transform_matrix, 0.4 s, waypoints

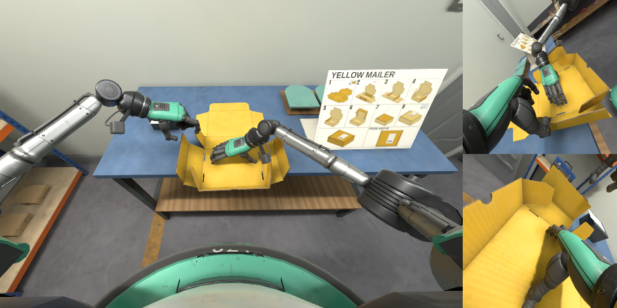R 450 -14 -4, 2 3 -100, 0 100 3, 96, tips 15 -37 104, 21 130 107, 4 131 108, -12 131 105, -31 125 84. L 457 142 158, 4 -23 -97, -21 95 -23, 37, tips 16 -11 115, 16 -83 118, 6 -44 75, -10 -40 66, -21 -39 60. Base. Head -1 52. Camera 94 -1 564, 58 -1 -82, -1 -100 0
right matrix: -1.000 0.001 0.018 0.450 0.001 1.000 0.028 -0.014 -0.018 0.028 -0.999 -0.004; gripper: 0.096; thumb: 0.015 -0.037 0.104; index: 0.021 0.130 0.107; middle: 0.004 0.131 0.108; ring: -0.012 0.131 0.105; little: -0.031 0.125 0.084
left matrix: -0.978 -0.206 0.037 0.457 -0.209 0.951 -0.229 0.142 0.012 -0.232 -0.973 0.158; gripper: 0.037; thumb: 0.016 -0.011 0.115; index: 0.016 -0.083 0.118; middle: 0.006 -0.044 0.075; ring: -0.010 -0.040 0.066; little: -0.021 -0.039 0.060
base: 0.000 0.000 0.000
head: -0.010 0.903

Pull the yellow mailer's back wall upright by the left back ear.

right matrix: -1.000 -0.004 0.003 0.449 -0.004 1.000 0.014 -0.018 -0.003 0.014 -1.000 -0.021; thumb: 0.011 -0.030 0.110; middle: 0.003 0.112 0.116; little: -0.031 0.125 0.083
left matrix: -0.942 -0.329 0.061 0.507 -0.335 0.924 -0.184 0.140 0.004 -0.194 -0.981 0.148; gripper: 0.017; thumb: 0.017 -0.023 0.107; index: 0.017 -0.068 0.108; middle: 0.006 -0.043 0.075
